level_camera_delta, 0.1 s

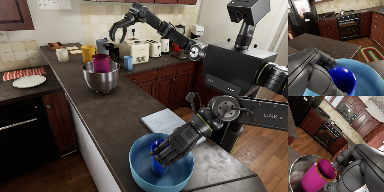R -132 204 902, -22 96 -18, -79 -29 -55, 32, tips 13 17 104, 17 61 105, 3 61 105, -10 62 102, -23 64 92. L 74 379 337, -43 85 30, 64 6 77, 73, tips 13 4 105, 18 -81 107, 3 -81 106, -10 -78 102, -24 -87 86. Camera 1609, 3 52 85, 100 -5 0

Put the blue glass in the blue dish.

R500500500t501500500i500500500m501500500r500500500l500500500 L510454502500500500506t500502500i500496499m500494500r500492500l500501501
